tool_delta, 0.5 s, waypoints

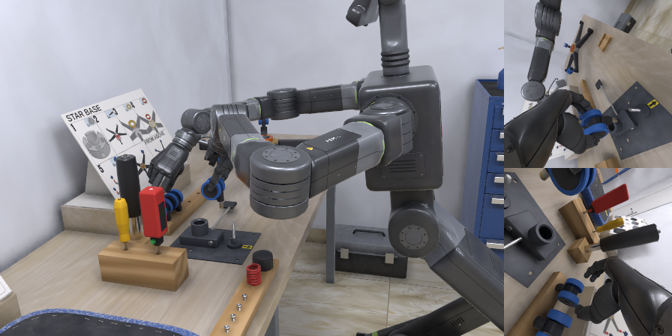R -270 478 1231, -43 89 13, -30 0 -95, 55, tips 15 12 124, 24 82 126, 6 82 126, -10 40 66, -21 39 59. L -108 408 1113, -44 89 10, -22 0 -97, 41, tips 15 -18 124, 25 -74 125, 7 -74 125, -10 -43 56, -22 -41 51. Base. Camera 591, -1 32 95, 100 4 0

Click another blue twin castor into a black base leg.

R513498529500499500501t500500501i500501500m500500500r500500500l499500500 L500500500500500500485t505462487i498519495m499519494r500500500l500500500 B500500500
